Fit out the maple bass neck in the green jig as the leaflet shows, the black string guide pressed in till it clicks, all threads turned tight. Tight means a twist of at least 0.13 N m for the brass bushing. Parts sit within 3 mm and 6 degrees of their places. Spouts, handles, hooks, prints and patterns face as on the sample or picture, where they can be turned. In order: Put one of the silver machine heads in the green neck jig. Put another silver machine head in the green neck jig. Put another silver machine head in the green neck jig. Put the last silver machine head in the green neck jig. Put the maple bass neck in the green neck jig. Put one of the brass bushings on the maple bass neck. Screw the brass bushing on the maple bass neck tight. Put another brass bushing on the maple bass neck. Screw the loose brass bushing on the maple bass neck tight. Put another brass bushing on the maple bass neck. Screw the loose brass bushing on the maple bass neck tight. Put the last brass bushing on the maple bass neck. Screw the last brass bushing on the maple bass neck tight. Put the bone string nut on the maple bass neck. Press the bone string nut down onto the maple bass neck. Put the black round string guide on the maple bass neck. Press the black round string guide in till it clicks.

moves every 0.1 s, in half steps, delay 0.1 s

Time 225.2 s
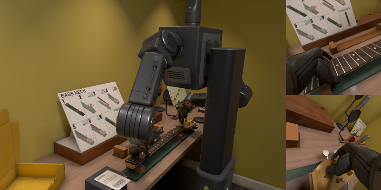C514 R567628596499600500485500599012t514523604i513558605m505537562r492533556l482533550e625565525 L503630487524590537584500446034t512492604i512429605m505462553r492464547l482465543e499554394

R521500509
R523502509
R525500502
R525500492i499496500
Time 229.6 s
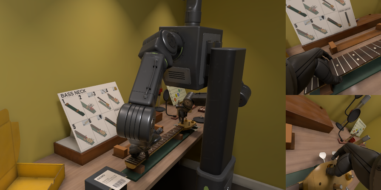C514 R567628602499600500485500599017t513518605i513558605m505537562r492533556l482533550e626565530 L503630487524590537584500446034t512492604i512429605m505462553r492464547l482465543e499554394

R506500453t501505499
R514498474t499500500
R518500497
R520500507
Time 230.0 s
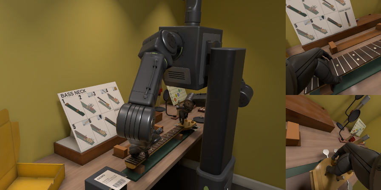C514 R567628596499600500485500599013t513522604i512559606m505537562r492533556l482533550e626564525 L503630487524590537584500446034t512492604i512429605m505462553r492464547l482465543e499554394

R522502507
R525500502i500497499
R525500494i500496499
R521500493i500495499
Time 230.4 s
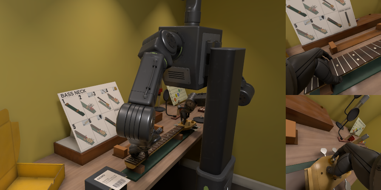C514 R570628597499600500485500599015t513521604i513561606m505537562r492533556l482533550e628563526 L502630487524590537584500446034t512492604i512429605m505462553r492464547l482465543e499554394

R513500519i500493499
R504500548
R494500547i501493499
R487500528i500499500
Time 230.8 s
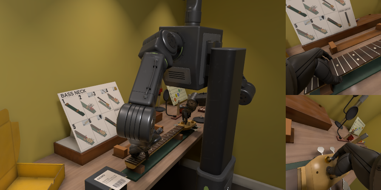C514 R572628599499600500485500599013t513521604i512557605m505536562r492533556l482533550e629562527 L503630487524590537584500446034t512492604i512429605m505462553r492464547l482465543e499554394

R483500504i500502500
R480500493i500503501
R478500493
R477500498t502502500
